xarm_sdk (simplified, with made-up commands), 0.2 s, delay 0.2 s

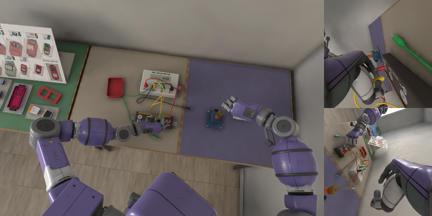R 649 -100 259, 58 36 -74, -32 93 19, 10, tips 18 29 106, 17 65 108, 6 43 74, -10 40 66. L 520 156 61, 90 3 -43, -4 100 -2, 1, tips 18 -34 106, 19 -55 108, 7 -44 63, -10 -43 56. Base. Camera 247 15 1068, 29 15 -94, 46 -89 1
right.set_servo_cartesian([648.6, -99.5, 258.8, 165.2, 40.5, -170.4])
right.set_gripper_position(88)
right.move_thumb(17.6, 29.3, 106.0)
right.move_index(17.5, 65.1, 107.6)
right.move_middle(6.3, 43.3, 74.1)
right.move_ring(-10.2, 40.3, 65.8)
left.set_servo_cartesian([520.1, 156.1, 60.9, -177.2, 64.3, -175.0])
left.set_gripper_position(5)
left.move_thumb(17.9, -34.3, 106.1)
left.move_index(18.7, -55.3, 107.9)
left.move_middle(6.7, -44.4, 63.3)
left.move_ring(-10.3, -42.9, 56.3)
base.move(0.0, 0.0, 0.0)

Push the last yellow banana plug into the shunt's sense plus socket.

right.set_servo_cartesian([648.7, -99.7, 258.7, 165.2, 40.5, -170.4])
right.move_thumb(17.6, 29.0, 106.3)
right.move_index(17.4, 64.7, 107.6)
right.move_middle(6.4, 43.3, 73.5)
right.move_ring(-10.3, 41.0, 65.1)
left.set_servo_cartesian([520.6, 156.4, 52.9, -177.2, 64.3, -175.0])
left.move_thumb(18.7, -41.2, 102.9)
left.move_index(20.4, -47.9, 103.8)
left.move_middle(6.7, -44.6, 63.7)
left.move_ring(-10.3, -42.5, 56.9)
base.move(0.0, 0.2, 0.0)
